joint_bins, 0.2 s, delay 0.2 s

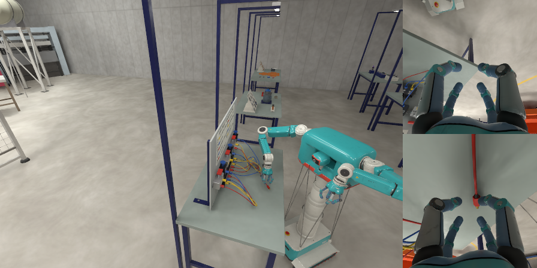R joints 53 61 -74 116 68 -62 -47, 389 -214 61, 9 23 -97, -43 89 17, 44, tips 0 -28 123, 29 0 123, 0 29 123, -28 0 123. L joints 85 82 -64 131 98 -84 13, 378 267 319, 20 -5 -98, -54 83 -15, 44, tips 0 28 123, 29 0 123, 0 -29 123, -29 0 123. Torso joints 483. Base. Camera 1360 758 1230, -32 -81 -48, -92 38 -2

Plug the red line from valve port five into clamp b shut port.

128 128 128 128 128 128 126 89 128 128 128 128 128 128 128 128 128 128 128 128 128 128 128 128 128 128 128 89 128 128 128 128 128 128 128 128 128 128 128 128 128 128 128 128
